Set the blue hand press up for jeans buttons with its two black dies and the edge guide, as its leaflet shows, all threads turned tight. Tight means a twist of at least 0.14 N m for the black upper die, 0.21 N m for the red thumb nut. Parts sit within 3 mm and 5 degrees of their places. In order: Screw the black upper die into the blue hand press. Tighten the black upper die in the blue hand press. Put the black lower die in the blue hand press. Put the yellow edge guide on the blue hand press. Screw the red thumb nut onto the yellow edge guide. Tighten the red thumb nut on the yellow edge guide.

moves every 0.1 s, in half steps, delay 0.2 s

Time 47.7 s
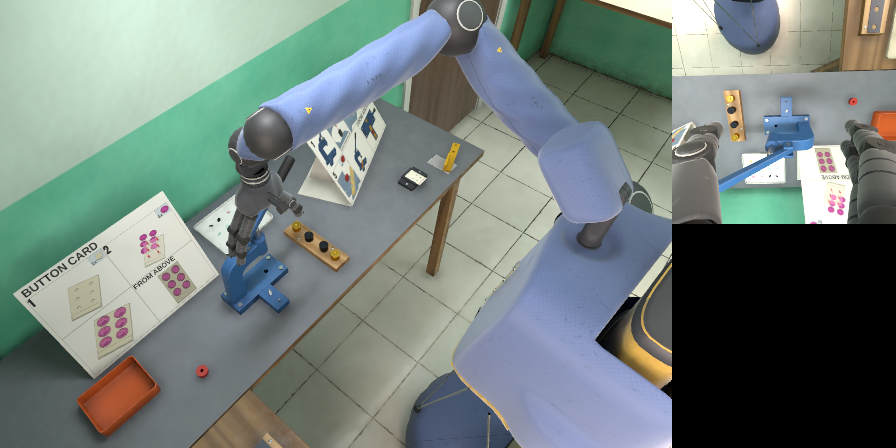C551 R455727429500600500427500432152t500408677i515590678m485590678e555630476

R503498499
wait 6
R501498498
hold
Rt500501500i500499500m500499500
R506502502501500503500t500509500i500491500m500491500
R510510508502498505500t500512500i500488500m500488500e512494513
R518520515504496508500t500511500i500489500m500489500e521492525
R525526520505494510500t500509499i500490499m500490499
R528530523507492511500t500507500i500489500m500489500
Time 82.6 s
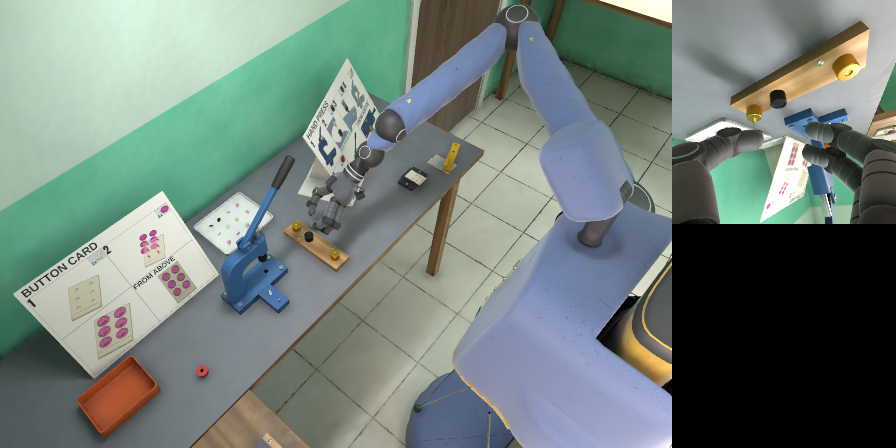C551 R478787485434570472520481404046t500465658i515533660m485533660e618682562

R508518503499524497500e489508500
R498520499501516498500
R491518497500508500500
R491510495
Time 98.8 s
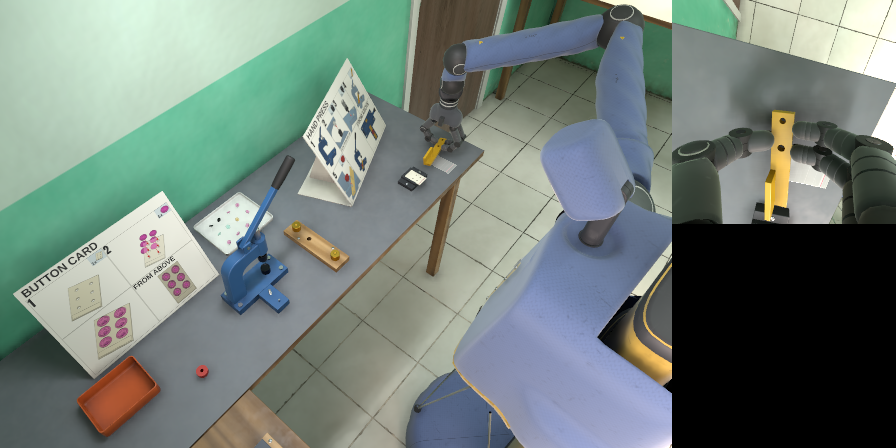C551 R587804583500600500585500448019t500477659i515518659m485518660e688684562

R501480498
R499488497
hold
hold
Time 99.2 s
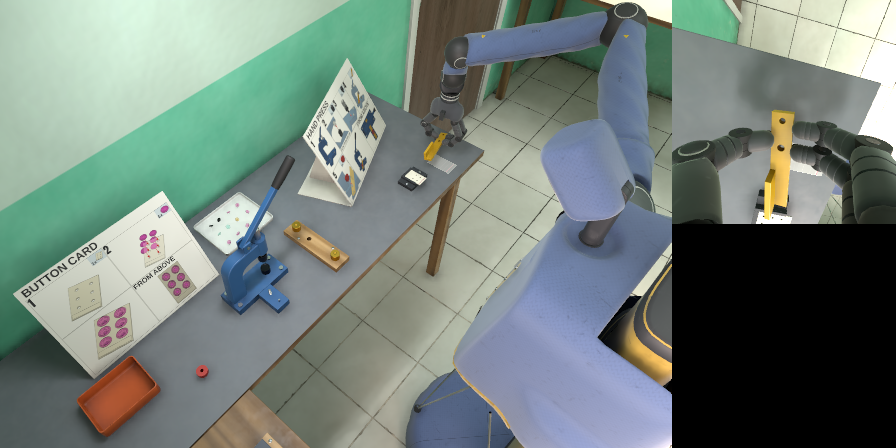C551 R587800583500600500585500448019t500477659i515518659m485518660e689683561

Ri500492497m500491496
R500494496
R495480485500506500500e499490497
R487466472499514502500e498482495
R477464453501524503500e494488498
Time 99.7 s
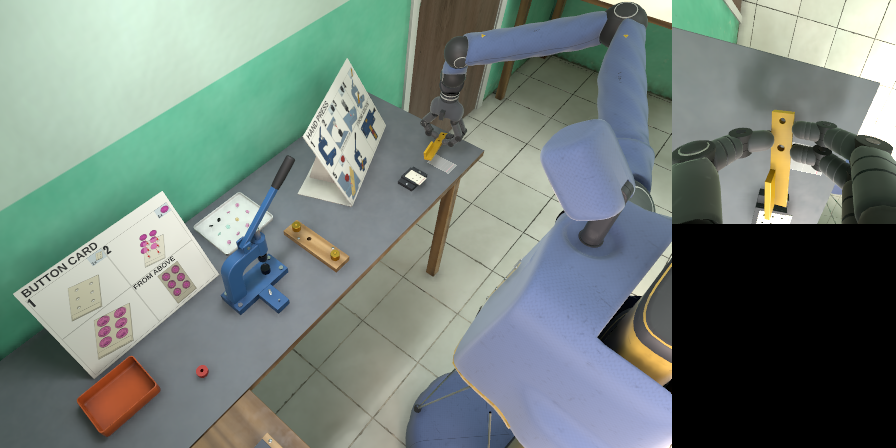C551 R586799583500600500585500447019t500477659i515518660m485518660e688682561

R468474441501534503500e487494501
R464482436501538503500
R465486434501536503500
R465488434501536503500
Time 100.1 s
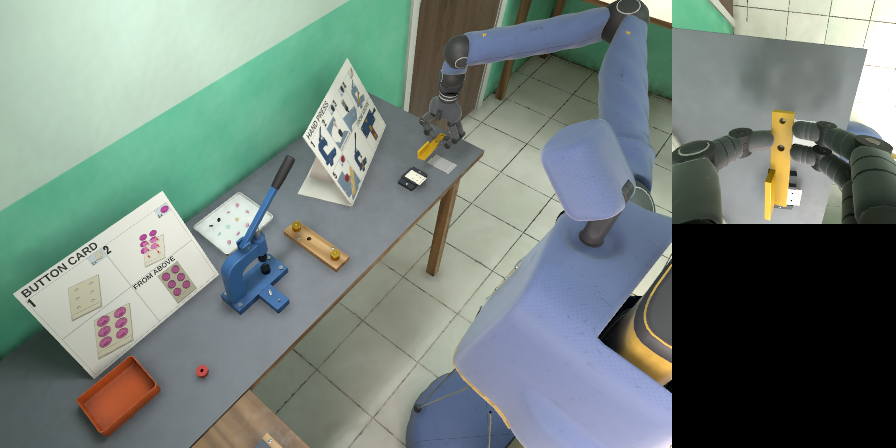C551 R581793573498600501572502431019t500477659i515518660m485518660e686679561

R465490434501536503500
R465490434501536503500e466490505
R465490434501538503500e463486503
R465488434501538503500e458488504
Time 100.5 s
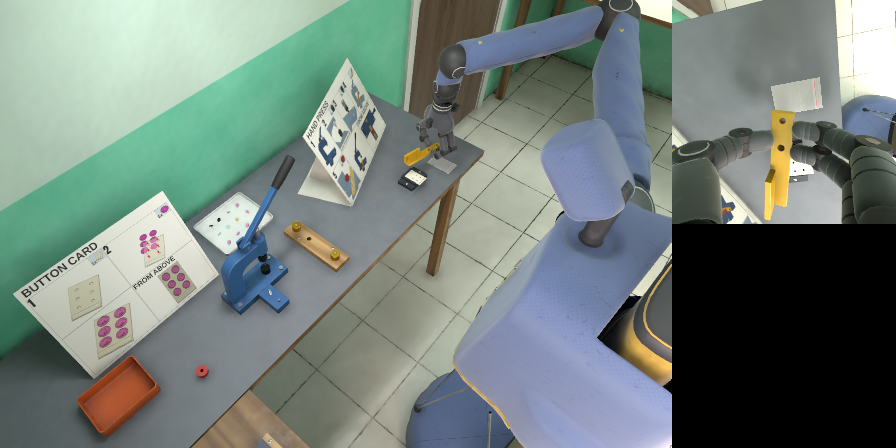C551 R573792559497600504551505414019t500477659i515518660m485518660e678676562

R465490434501536503500e456490503
R464490436501536503500e454486502
R465490434501536503500
R465488434502536501500
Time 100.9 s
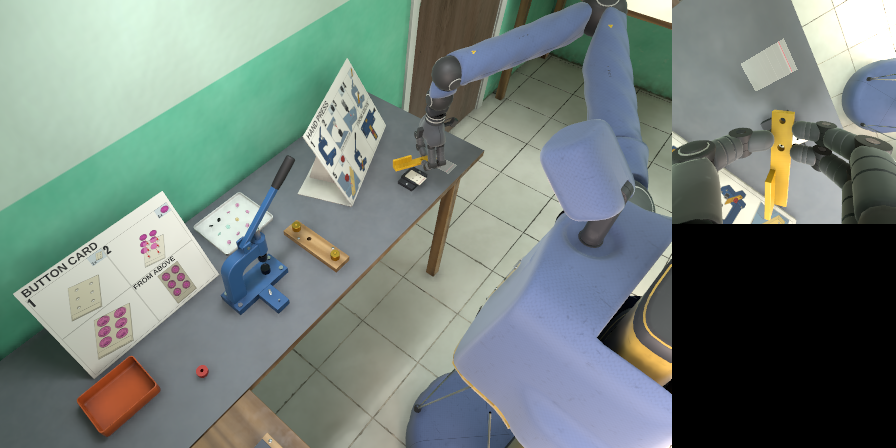C551 R566790545497600507524507403019t500477659i515518660m485518660e667672562

R465490434502538501500e435480497
R463490433502538501500e429454484
R465490434502536501500e425448477
R465488434502536501500e428466482
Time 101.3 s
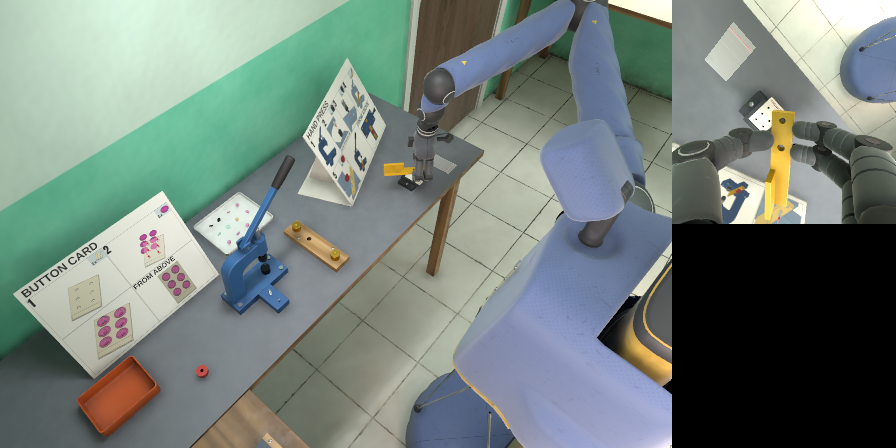C551 R558788531499600509496509401019t500477659i515518660m485518660e651665560

R464490436502536501500e428482486
R466492436502536501500e425486483
R467490434502536501500
R465488434502536501500
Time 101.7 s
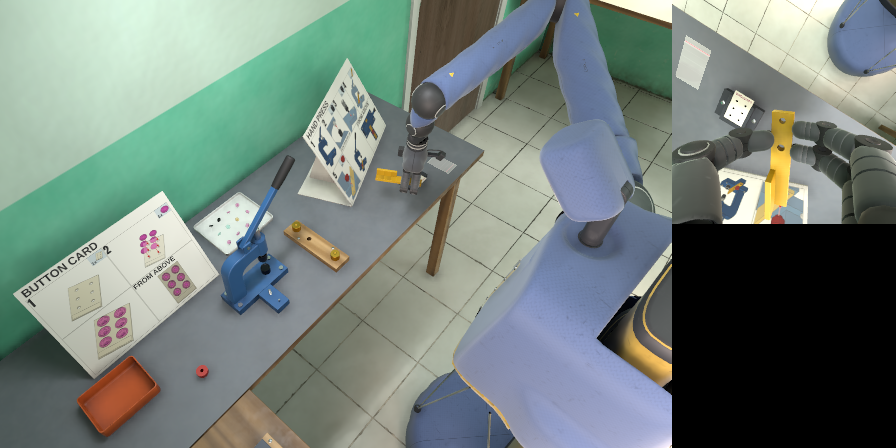C551 R550787518502599512469512406019t500477659i515518660m485518660e633658555

R464490436503536499500e423470467
R469492446501530498500e433454456
R476490455500524500500e453468466
R486494469500518500500
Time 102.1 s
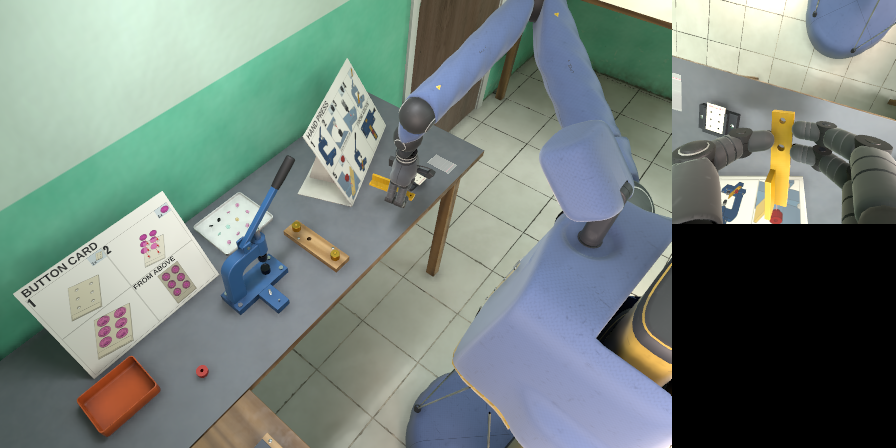C551 R543785504506599513445514418019t500477659i515518660m485518660e616651547

R490496481500512500500
R495496490
hold
hold
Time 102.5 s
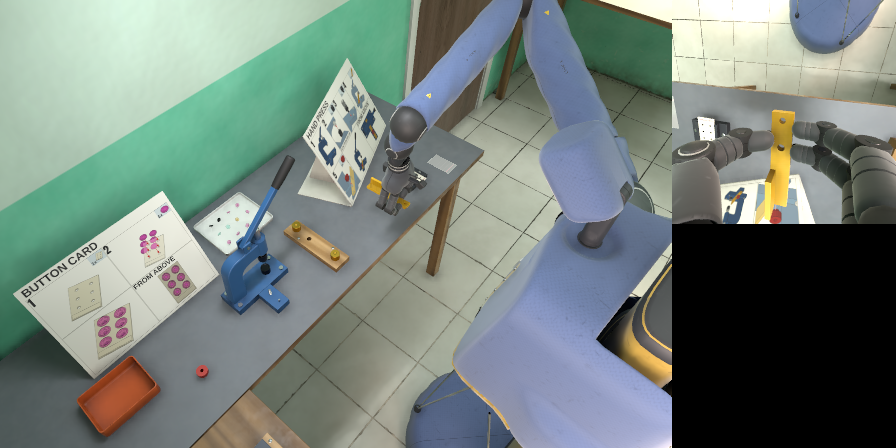C551 R540785499508599513435515425019t500477659i515518660m485518660e611649544

hold
R499498497 B500500503
B500500513
B500500527
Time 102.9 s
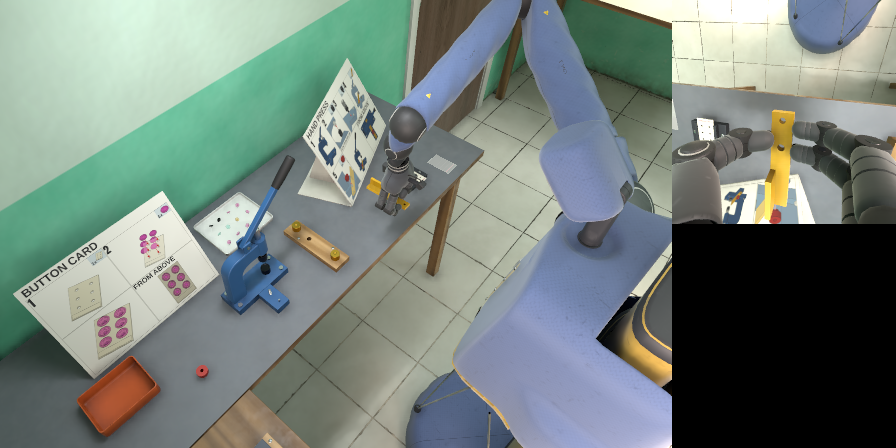C551 R539784498508599512436514425019t500477659i515518660m485518660e610649545

R499498497502500501500 B499500540
B499501552
B499501561
R500496496 B499500569
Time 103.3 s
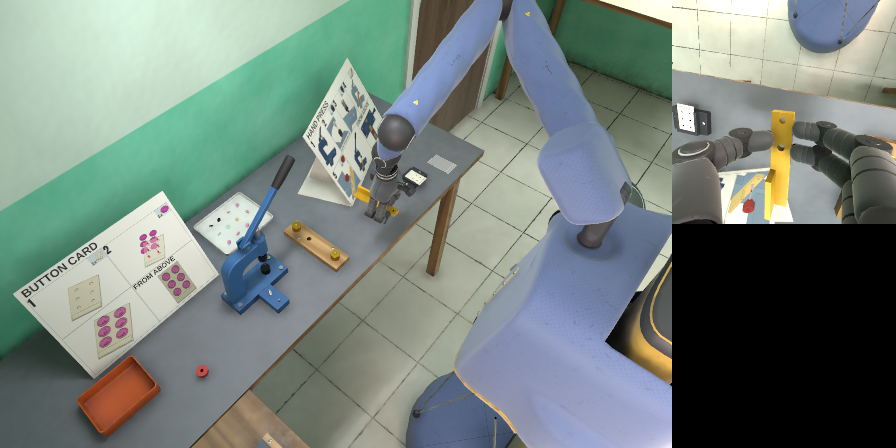C551 R526785488506599513445514418019t500477659i515518660m485518660e591649542

B499500573
B499501574
B499501572
B499501566
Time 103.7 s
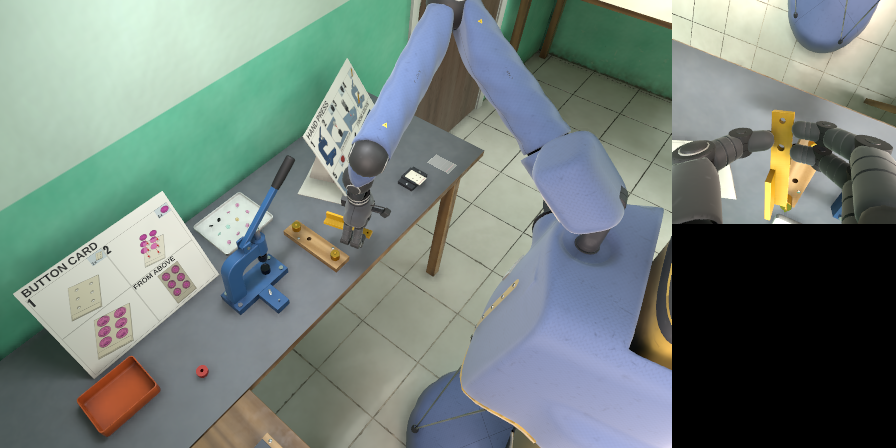C551 R505785465503599514464514408019t500477659i515518660m485518660e557649531

B500500558
B500500547
B499501536
B500501522
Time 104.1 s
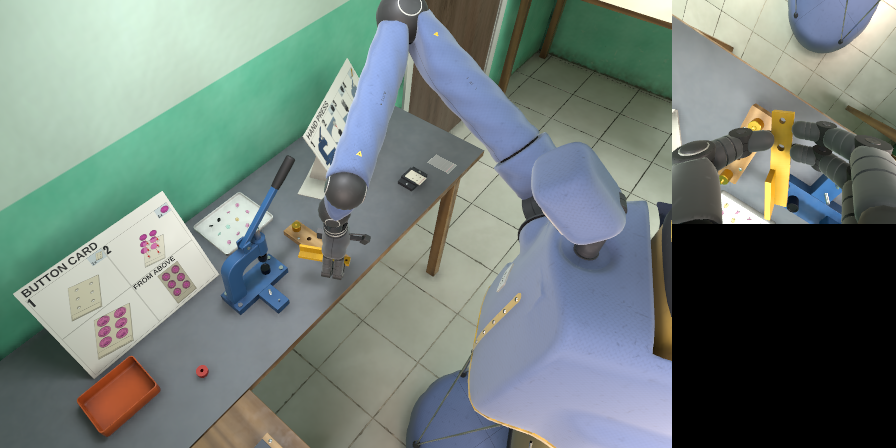C551 R492784443500599515480515403019t500477659i515518660m485518660e532649517

hold
hold
hold
Rt500512493i500493498m500492497
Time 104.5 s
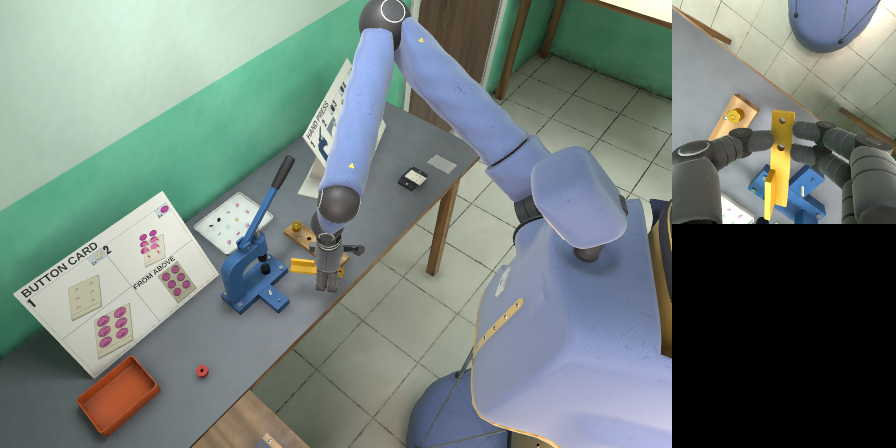C551 R489785437500599515484515402019t500477659i515518660m485518660e526649514

hold
hold
hold
R489500483502508501500
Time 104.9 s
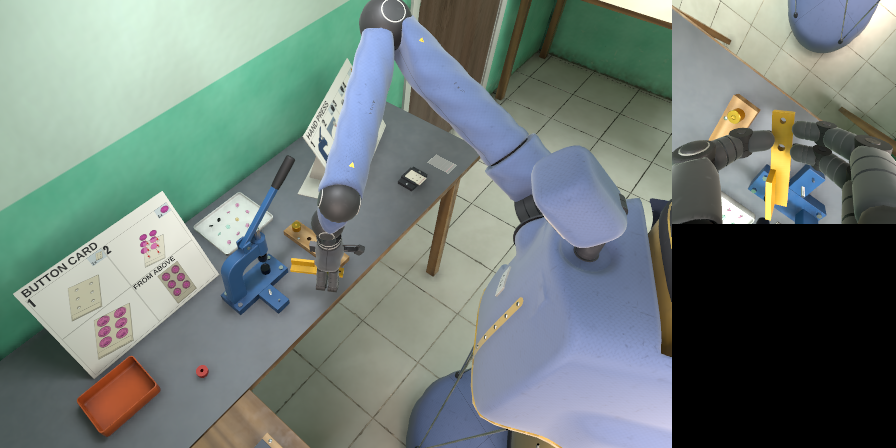C551 R489785437500599515484515402019t500477659i515519660m485519660e526649514

R476502468502518501500t500511493m500492496
R459504451503528499500
R448506440503532499500e448516440
R442508438504536501500e446516433
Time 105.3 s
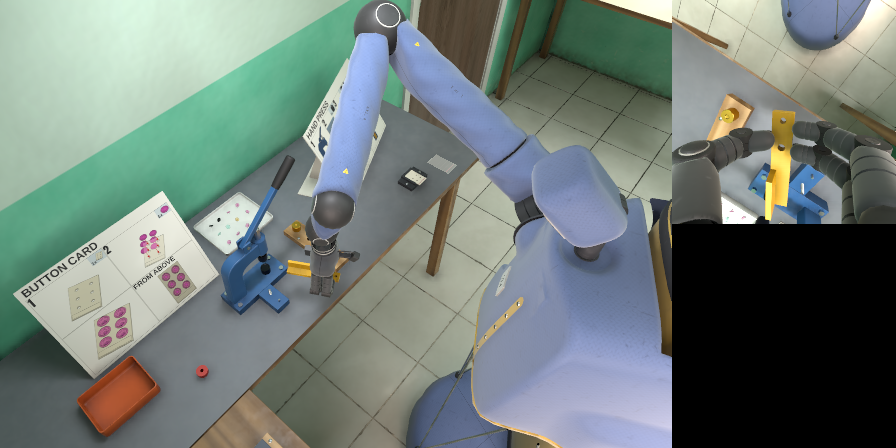C551 R484785432502599516472516405019t500477659i515519660m485519660e520651507

R445508441504536501500e452516435
R457508444502536501500e465498427
R464508453502534501500e474492433
R453510476502528501500e477508459
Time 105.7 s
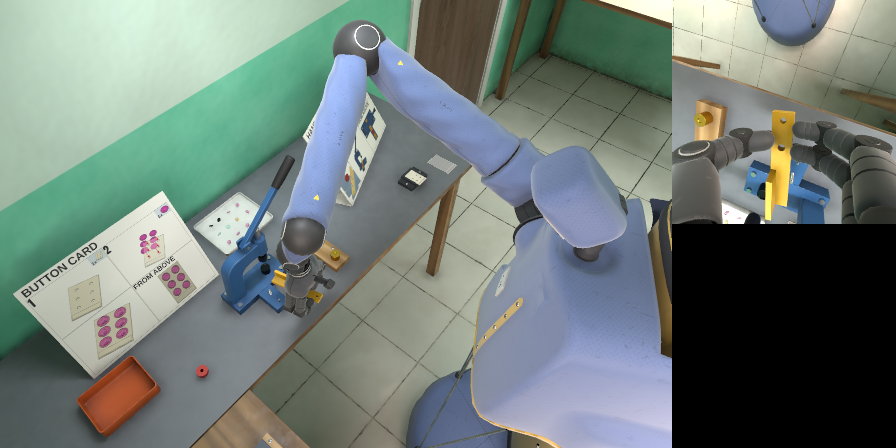C551 R473788419508598517447519417019t500477659i515519660m485518660e510652491

R437514509502522501500e480524486
R427510541500512500500e489522507
R427504558e497514514
R439500556e501510515
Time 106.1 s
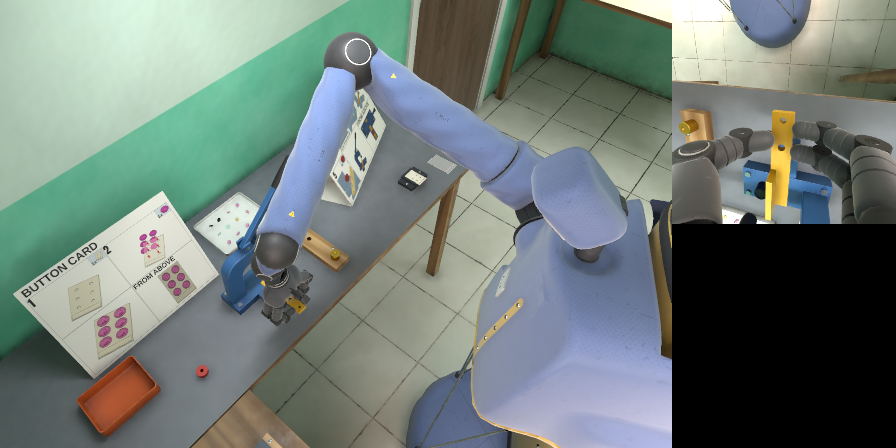C551 R460791420511598517434520427019t500477659i515519660m485519660e506654485

R451498546501500503500e500508511
R467496531e498506506
R479496518e497504501
R491496507
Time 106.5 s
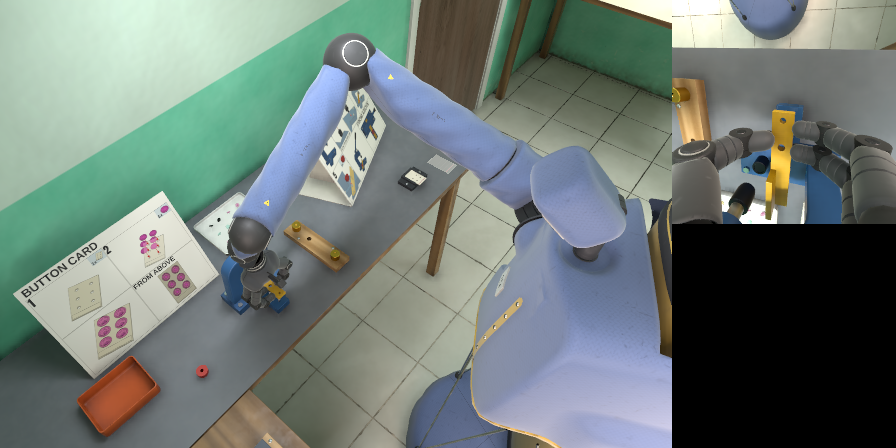C551 R448791431511598516434520427019t500477659i515519660m485519660e506656488

hold
hold
hold
hold
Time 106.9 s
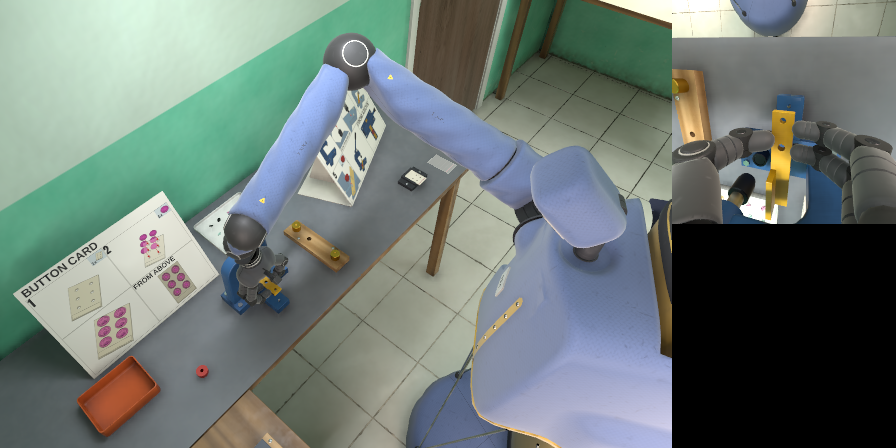C551 R447791432511598517434520427019t500477659i515519660m485519660e506656488

R503502497499500502500
R503506497499500504500
R505508498497500503500
R506508496497500503500
R504508495497500503500
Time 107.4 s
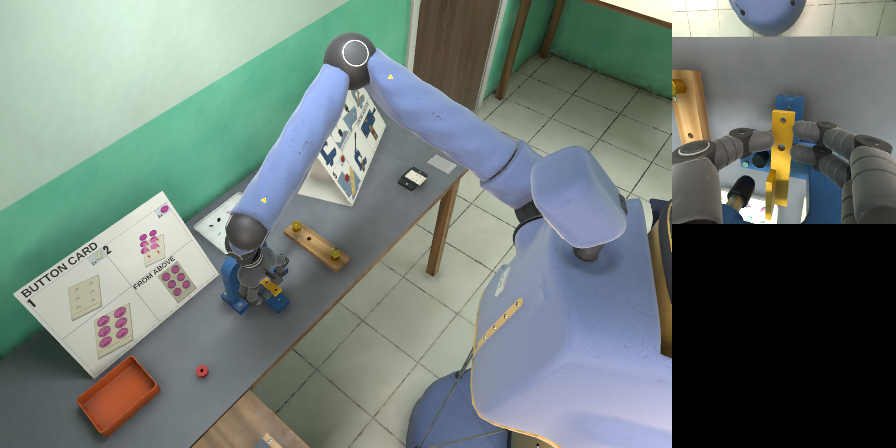C551 R447793432509598516434518427019t500477659i515519660m485519660e506657490

R503508497497500503500
R503508497
R503508497499500502500
R503508497
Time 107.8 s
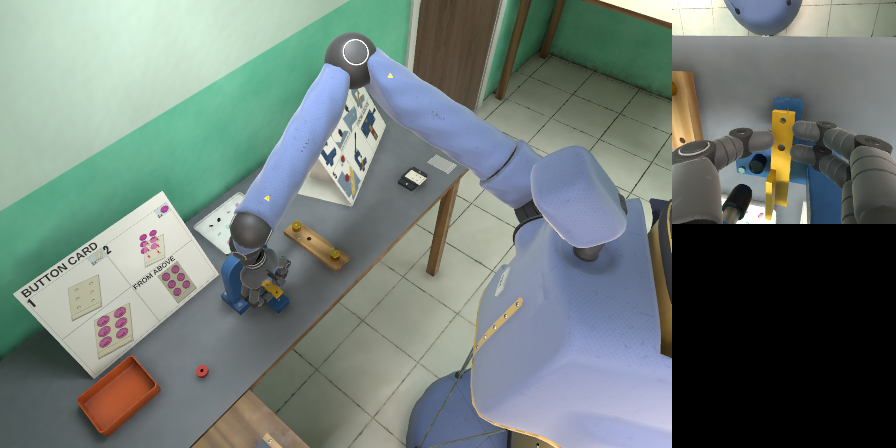C551 R448795432508599513434515427019t500477659i515519660m485518660e507659493

R503508499
R503508499
R501508498
R501508498
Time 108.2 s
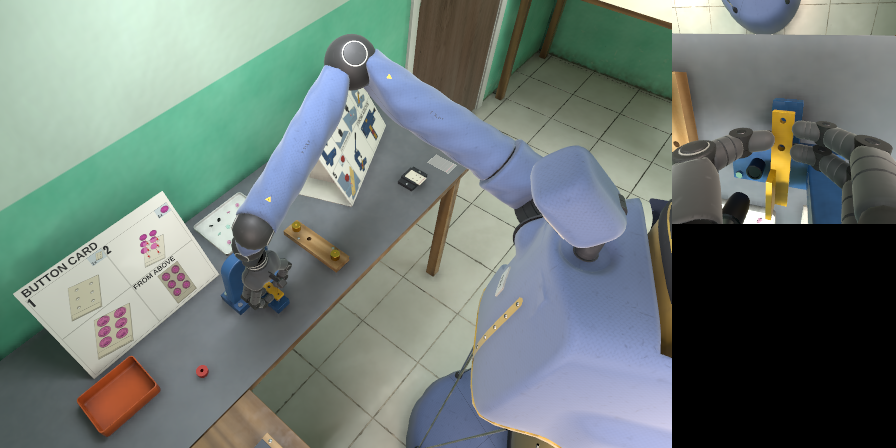C551 R448797432507599513433514427019t500477659i515519660m485518660e506660493

R501508498
R501508496
R501508496
R501508498
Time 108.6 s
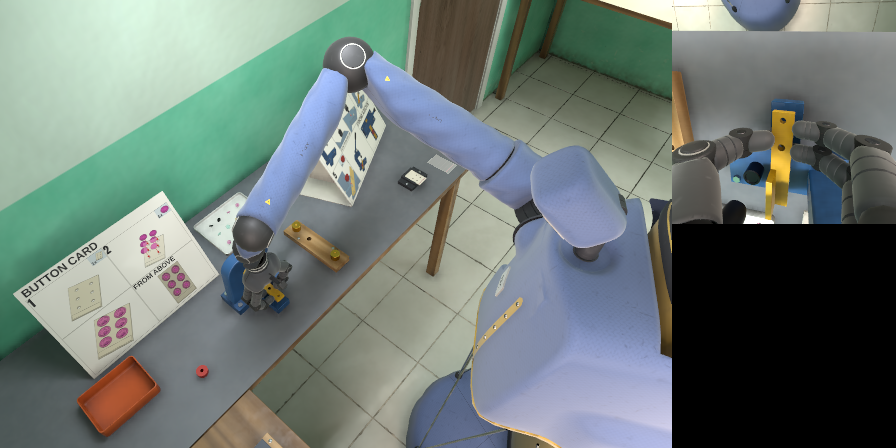C551 R448800432507599513433514427019t500477659i515519660m485518660e505662493

R501510498
R503510497e496508499
R503508497e497506497
R501506498e496508499
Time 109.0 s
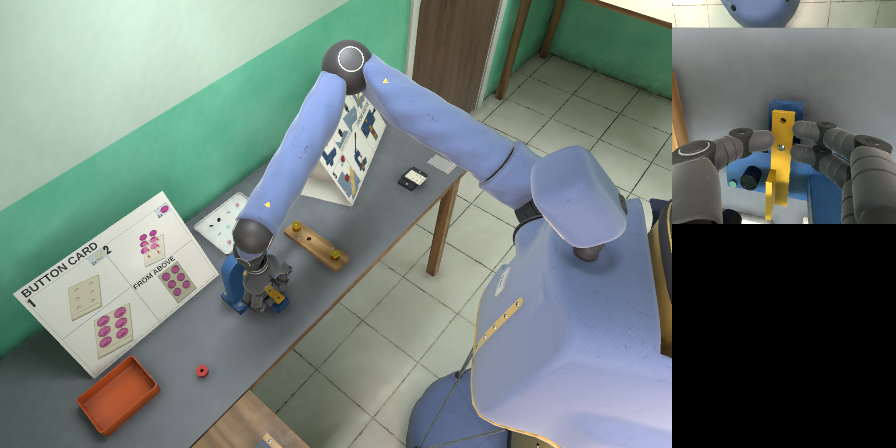C551 R448803432507599513434514427019t500477659i515519660m485518660e504663493

R500506500e495510502
Re496508500
R501498498
hold
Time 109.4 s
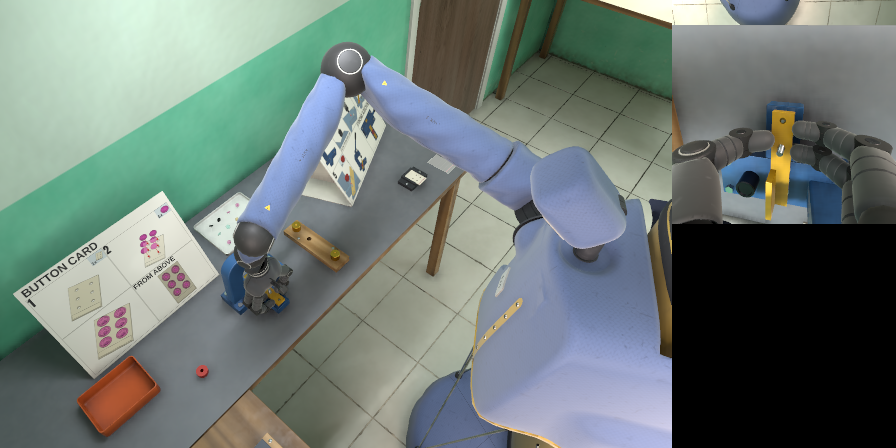C551 R448804431507599513434514427019t500477659i515518660m485518660e504664493

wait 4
R503498497t500508496i500495498m500494497
Rt500503498i500498499m500498499
R504496495t500499500i500501500m500501500
R505494491t500498500i500502500m500502500
R503478482499504502500t500496500i500504500m500504500
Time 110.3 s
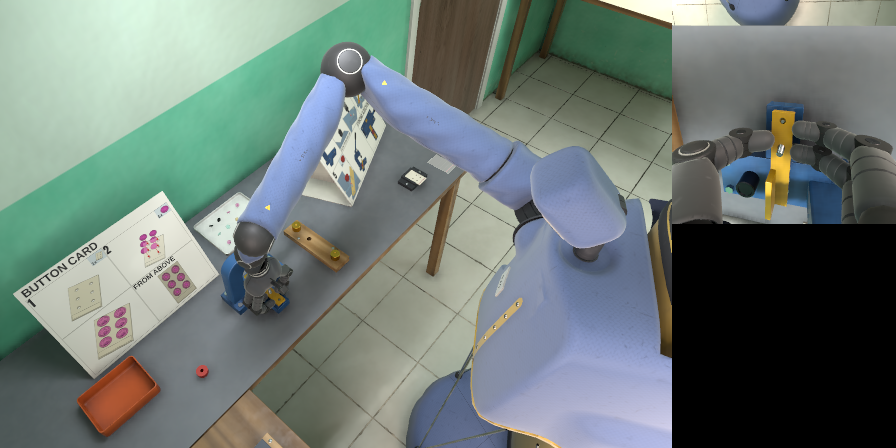C551 R448804431507599513433514427019t500477659i515519660m485519660e504664493

R494460470499510502500t500495500i500505500m500505500
R470458448499520504500t500488501i500512500m500513500
R448468427499528504500t500491500i500512500m500512500e473510447
R434478418498534506500e465518434
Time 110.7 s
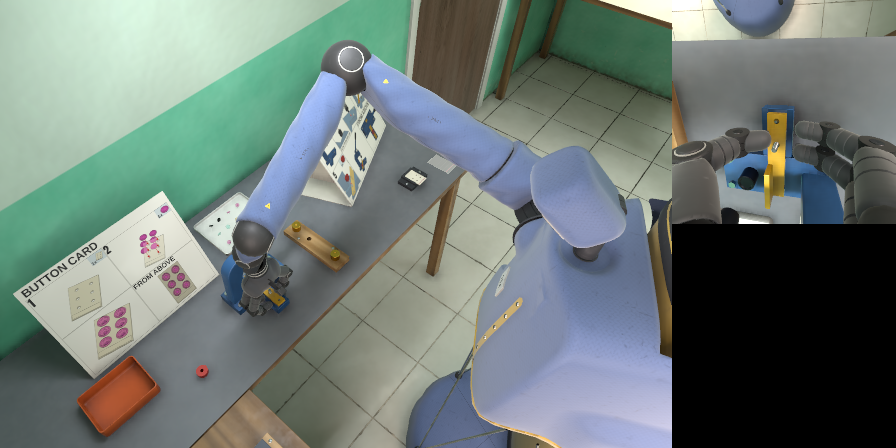C551 R446798425506599511428512432031t500471659i515524660m485524660e503662489

R431482417498536506500e466522432
R432484419497536508500e466526432
R433484422499536508500e468526431
R433484422499536508500e468528424
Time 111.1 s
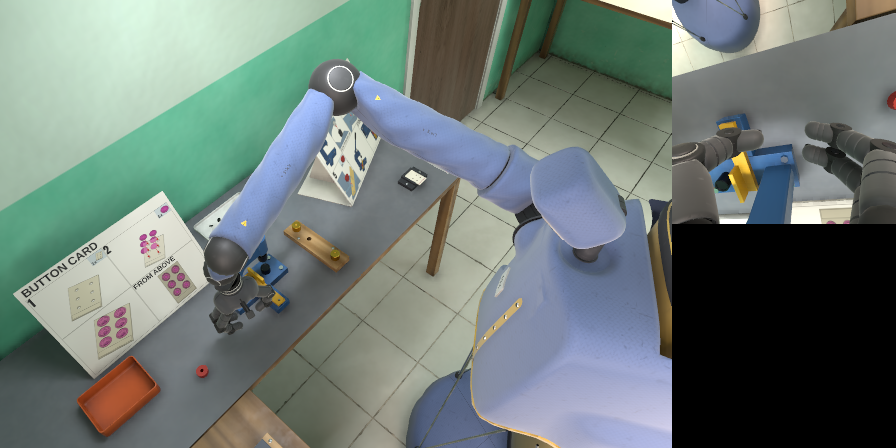C551 R431794407506599508412509454046t500464659i515534660m485534661e496666474

R432484417499534508500e470530419
R431486417501534509500e473532411
R435492423501534509500e476532408
R447506436501528509500
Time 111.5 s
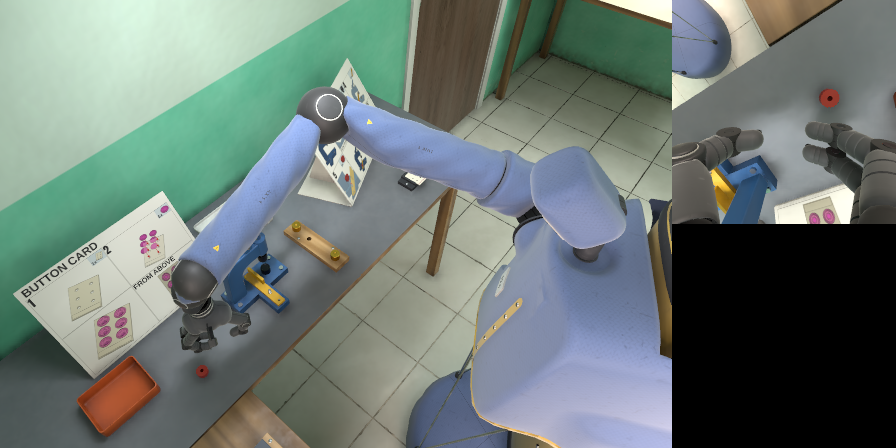C551 R415791390503600507402504479047t500464659i515534660m485534661e490671456

R464520454502520507500
R479528475500510504500
R493524491499504504500
R499512497
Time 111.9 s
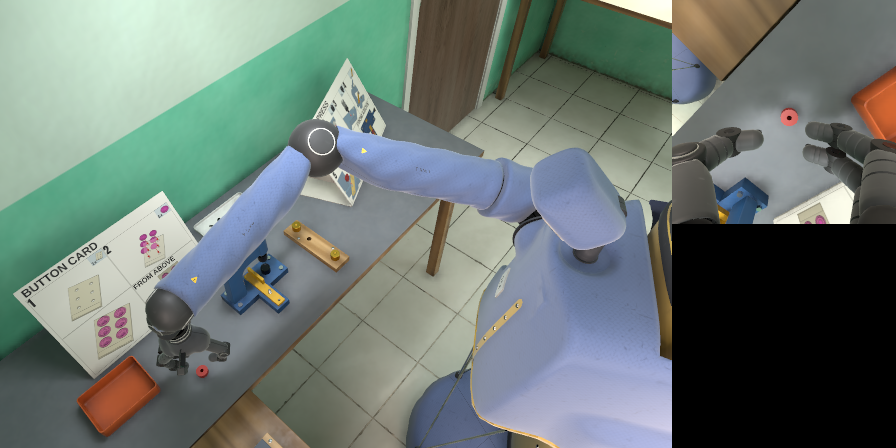C551 R406795379501600508400501495047t500464659i515534660m485534661e486678443

R502502501
hold
hold
hold
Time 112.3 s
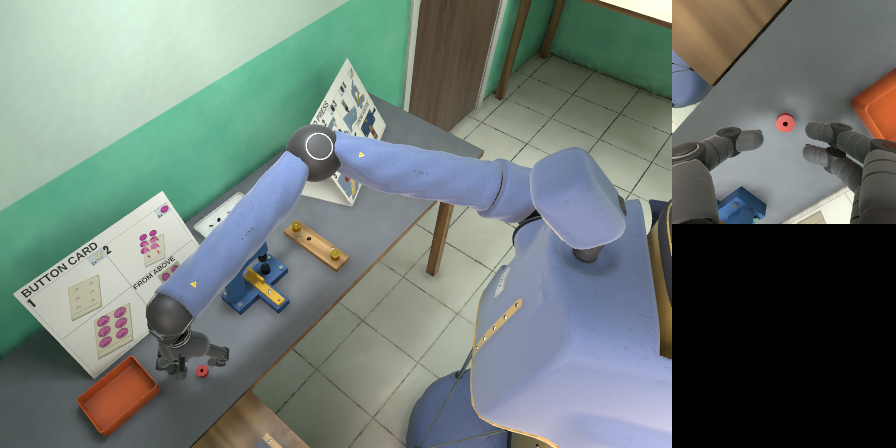C551 R406797379500600507400500495047t500464659i515534660m485534661e486680443

hold
R503498499
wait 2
R502522501t500504500i500496500m500496500
R499546502
R497554501
R500548500t500502500i500499500e489534490
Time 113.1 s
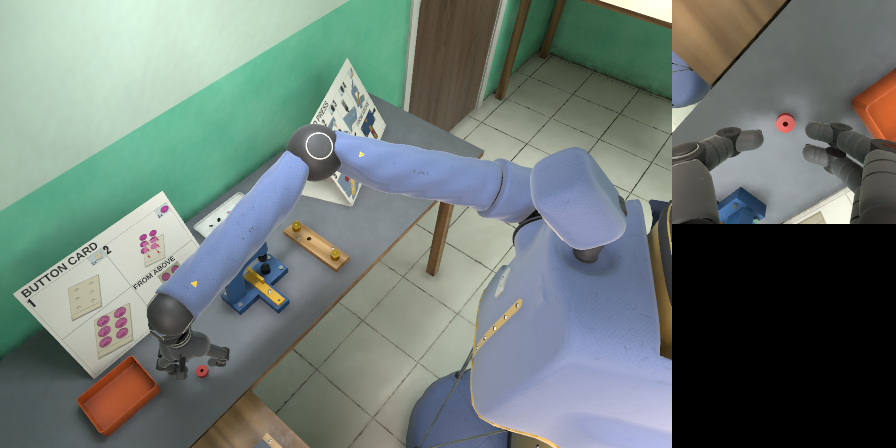C551 R406800380500600507400500495044t500466659i515532660m485532660e485683444

R503532499i500499500e495518492
R503516499e496514494
Re496514494
R502502501
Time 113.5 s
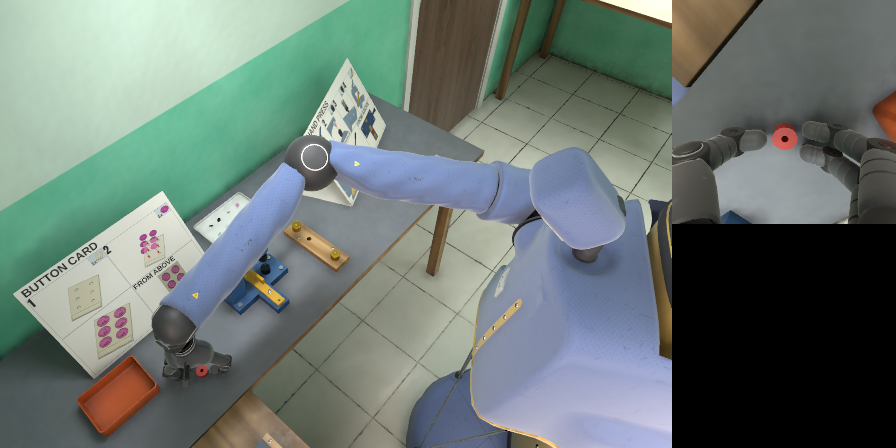C551 R406809380500600507400500495038t500469659i515530660m485530660e484687443

hold
hold
Rt500504500i500496500m500495500
Rt500512500i500488500m500488500
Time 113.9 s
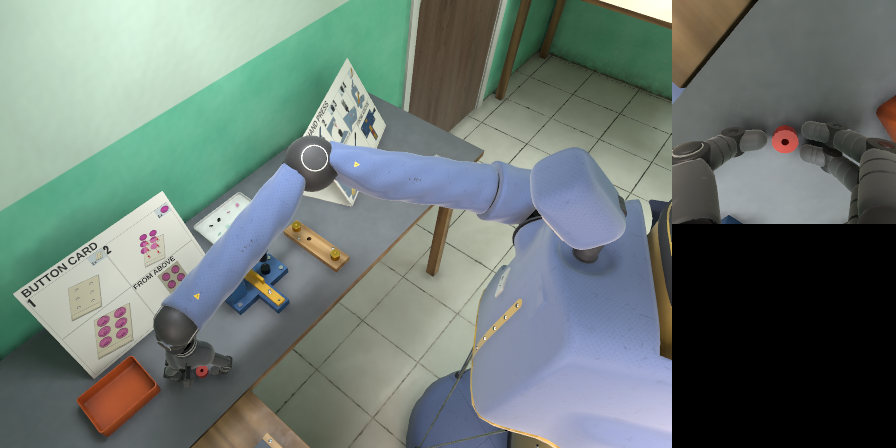C551 R406810380500600507400500495038t500469659i515529660m485530660e484688443

Ri500488500m500488500
Rt500509500i500495500m500494500
Rt500495499m500499499
Rt500500497i500496497m500497497
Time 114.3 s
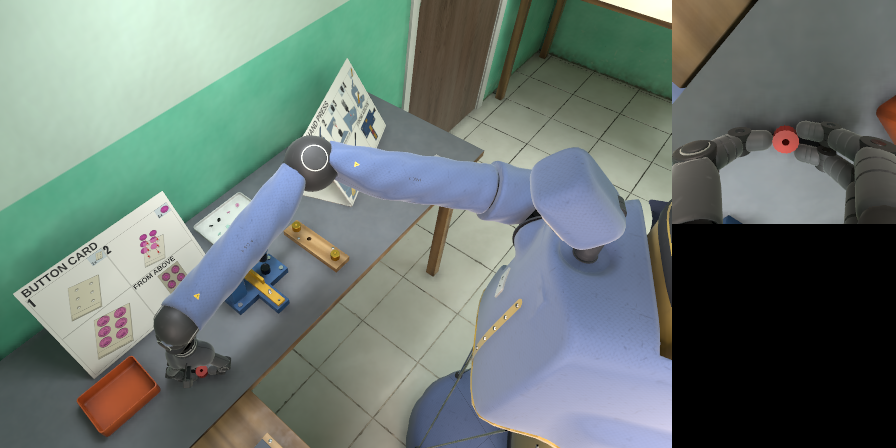C551 R406810380499600507400500495020t500478659i515521661m485520661e484688444

R501498498t500505495i500491496m500492496
Rt500511494i500490495m500491496
R503494499m500493497
R503486499t500511495i500490496m500491497
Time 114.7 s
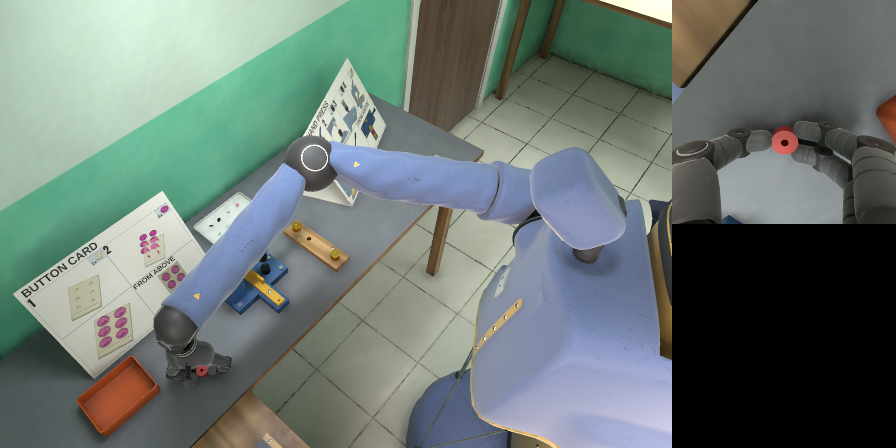C551 R406810380500600507400500495019t500477657i515519659m485518659e484688443

R503474499t500510496i500491497
R503464499m500492497
R501460498
R501474498t500506498i500494497m500495498
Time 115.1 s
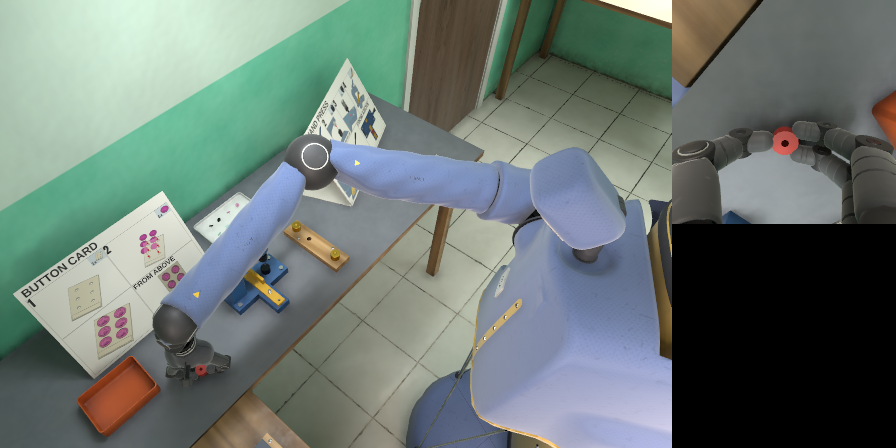C551 R406807380499600507400500495018t500477657i515519659m485518659e484685444

R503490499t500505499i500495498m500496499
hold
Rt500505498
R504496501m500496498
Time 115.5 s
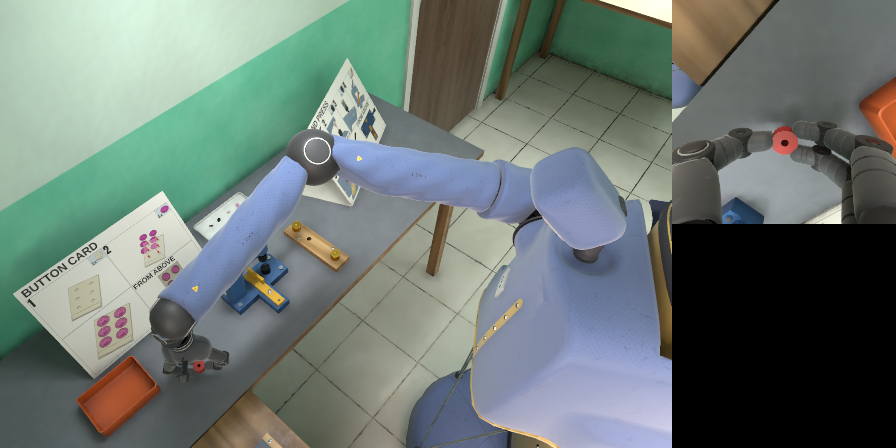C551 R406803380499600507400500495019t500477658i515519660m485518660e485683444

R512480509500496500500
R523464519500490500500t500505498i500496498
R545464540500480500500e518458560
R564472558499472502500e525454588
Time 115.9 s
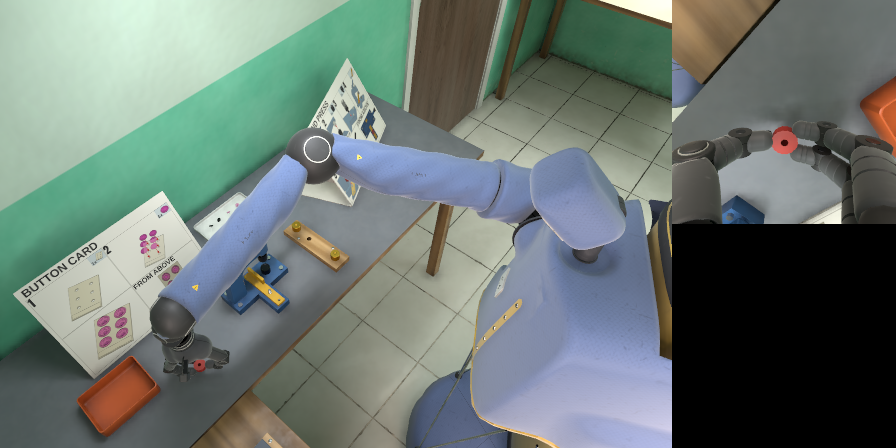C551 R407800381499600507400500493019t500477658i515519660m485518660e486680448

R571480567497468501500i500495498e529462600
R572484569498466499500t500506497e533468600
R574486570498466499500t500507497i500494497m500495498e537470597
R575486568499468497500i500493497e538474593
